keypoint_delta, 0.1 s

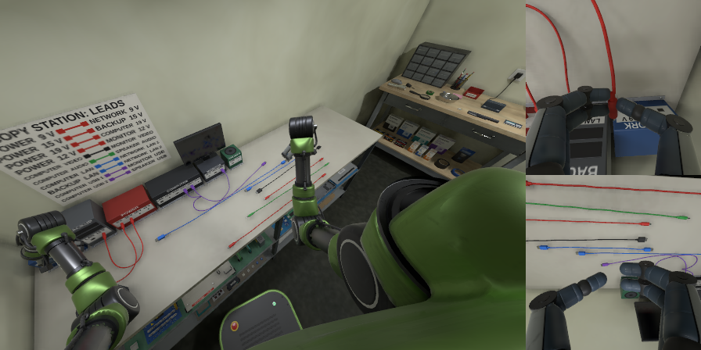R 126 555 581, -22 96 20, -68 0 -73, 16, tips 0 -17 130, 12 16 131, -12 16 131. L -730 719 189, -7 100 3, -85 -4 -52, 5, tips 0 11 128, 12 -11 130, -12 -11 130. Base. Head -24 50. Camera 1661, 0 77 64, 100 0 0

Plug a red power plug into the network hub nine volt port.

R500500500497500497503500503t500500500i500501500m500501500 L466546500506499498495499495t500492496i500506496m500508496 B500500500
